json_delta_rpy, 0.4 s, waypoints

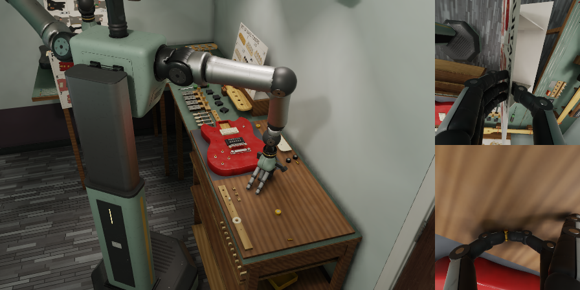R 220 -552 12, -1 1 -100, -93 36 1, 3, tips 0 -13 129, 23 100 132, 0 8 131, -23 103 129. L 434 413 402, 5 5 -100, 72 69 8, 0, tips 0 9 144, 23 -6 146, 0 -6 146, -23 -6 145. Base. Camera -1059 -747 1122, 77 26 -59, 33 -94 2

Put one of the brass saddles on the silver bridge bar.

{"right": {"position": {"x": -1.0, "y": 0.5, "z": -1.6}, "rotation": {"roll": 0.1, "pitch": 0.1, "yaw": 0.0}, "grip": 0.00, "thumb": {"thumb_x": 0.0, "thumb_y": 2.4, "thumb_z": -2.0}, "index": {"index_x": 0.0, "index_y": -5.5, "index_z": 4.5}, "middle": {"middle_x": 0.0, "middle_y": -4.7, "middle_z": -3.2}, "ring": {"ring_x": 0.0, "ring_y": -8.0, "ring_z": 6.5}}, "left": {"position": {"x": -0.1, "y": -0.4, "z": 1.0}, "rotation": {"roll": 0.0, "pitch": -0.1, "yaw": 0.0}, "thumb": {"thumb_x": 0.0, "thumb_y": -21.8, "thumb_z": -12.8}, "index": {"index_x": 0.0, "index_y": 13.3, "index_z": -7.0}, "middle": {"middle_x": 0.0, "middle_y": 13.1, "middle_z": -7.0}, "ring": {"ring_x": 0.0, "ring_y": 14.9, "ring_z": -7.9}}, "base": {"forward": -0.1, "left": 0.0, "turn_left": 0.0}}
